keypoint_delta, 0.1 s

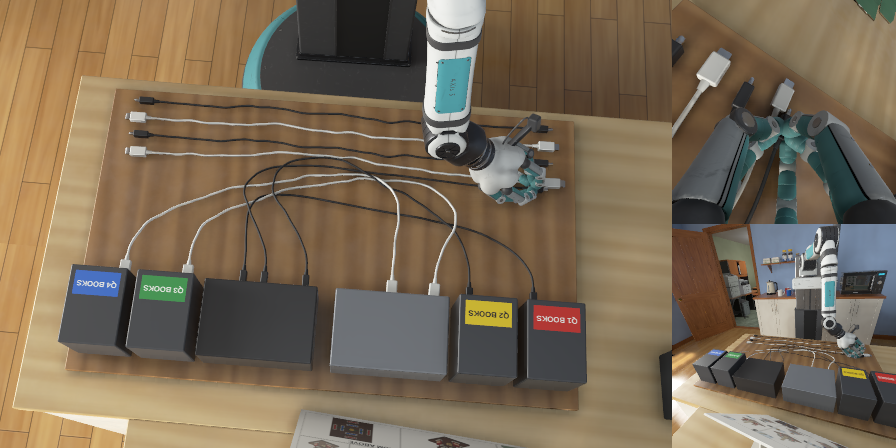R 358 1380 530, 71 70 -11, -35 22 -91, 7, tips 0 -11 144, 8 -3 143, 5 7 143, -5 14 145, -11 -8 145. Base. Camera 1412, 0 95 31, 100 0 0

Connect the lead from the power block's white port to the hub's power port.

R500494499497501494502498507t500510494i487505491m491488490r507483489l516510488 B500500500
